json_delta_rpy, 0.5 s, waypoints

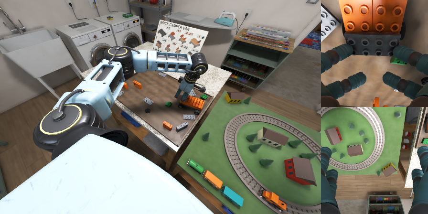R 545 -166 1301, 0 0 -100, 0 100 0, 112, tips 19 -66 131, 19 66 131, -19 66 131, -19 -66 131. L 518 235 948, -1 20 -98, -98 -21 -4, 47, tips 19 29 113, 19 -34 117, -19 -18 107, -19 19 107. Base. Head 40 53. Camera 111 49 1407, 46 39 -80, 64 -76 0

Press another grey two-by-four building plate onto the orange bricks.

{"right": {"position": {"x": -0.1, "y": -0.1, "z": 0.2}, "index": {"index_x": 0.0, "index_y": -0.1, "index_z": 0.0}, "middle": {"middle_x": 0.0, "middle_y": -0.1, "middle_z": 0.0}}, "left": {"position": {"x": -42.5, "y": 45.7, "z": 35.5}, "rotation": {"roll": 3.2, "pitch": 1.3, "yaw": 22.9}, "grip": 0.48, "thumb": {"thumb_x": 0.0, "thumb_y": 5.3, "thumb_z": 3.7}, "index": {"index_x": 0.0, "index_y": -1.4, "index_z": 0.8}, "middle": {"middle_x": 0.0, "middle_y": -15.5, "middle_z": 10.4}, "ring": {"ring_x": 0.0, "ring_y": 15.4, "ring_z": 9.8}}, "base": {"forward": 0.1, "left": 0.0, "turn_left": 0.0}}
